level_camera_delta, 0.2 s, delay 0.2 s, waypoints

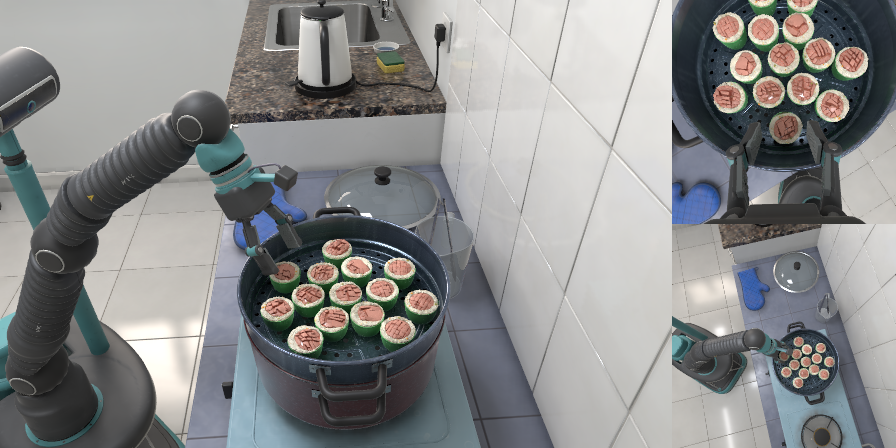R -101 547 637, 41 89 -20, -45 0 -89, 58. Camera 852, -2 61 79, 100 3 0

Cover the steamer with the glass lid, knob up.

R510460580494492480500
